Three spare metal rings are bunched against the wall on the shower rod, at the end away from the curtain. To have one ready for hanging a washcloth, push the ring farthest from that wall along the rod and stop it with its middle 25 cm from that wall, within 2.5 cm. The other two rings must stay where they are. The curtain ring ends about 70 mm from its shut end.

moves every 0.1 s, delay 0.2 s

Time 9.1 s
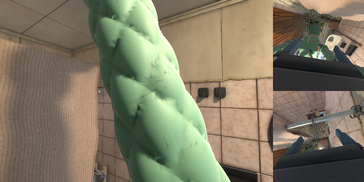C497 R491443437450581531553500585110e490443305 L431433293500600500553500585110e435438181

R506487493
R504491495
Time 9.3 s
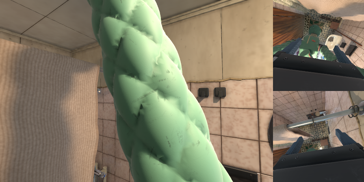C497 R493440436450581531553500585110e492443305 L431433293500600500553500585110e435438181

R502495496
hold
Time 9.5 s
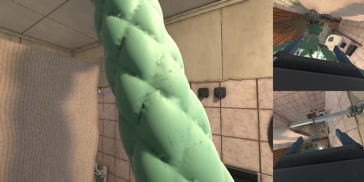C497 R494438435450581531553500585110e493443305 L431433293500600500553500585110e435438181

hold
hold
